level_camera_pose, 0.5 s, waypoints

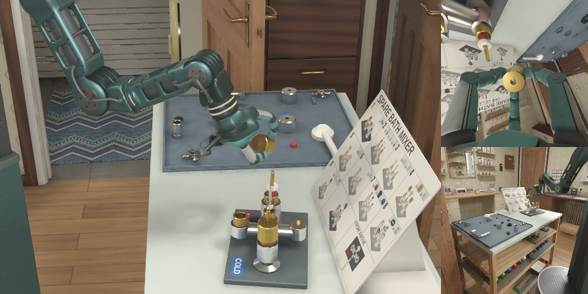R 83 752 1378, 50 70 51, -7 -56 83, 37, tips 0 -26 152, 23 13 153, -24 14 152. Base. Camera 956, 0 48 88, 100 1 0
R521688595550570551493444583037t500500500i500500500m500500500 B500500500

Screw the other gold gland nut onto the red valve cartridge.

R523688591533588535457481588022t500509497i488492495m512491494
